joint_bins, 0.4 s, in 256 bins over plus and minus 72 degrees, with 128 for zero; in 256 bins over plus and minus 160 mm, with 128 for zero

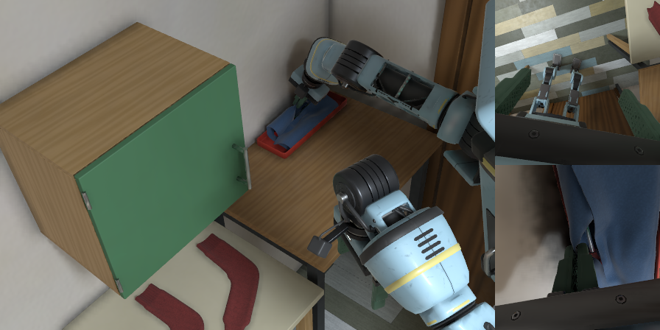R joints 119 60 127 57 79 37 29, 183 -897 66, 21 -40 -89, -44 78 -45, 3. L joints 118 1 -67 75 99 -116 79, 431 -31 414, -1 0 -100, 0 -100 0, 110. Torso joints 491. Base. Camera 747 514 1266, -19 -70 -69, -94 34 -8

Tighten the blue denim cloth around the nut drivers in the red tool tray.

137 126 121 132 127 127 127 0 128 128 128 128 128 128 128 255 129 128 128 128
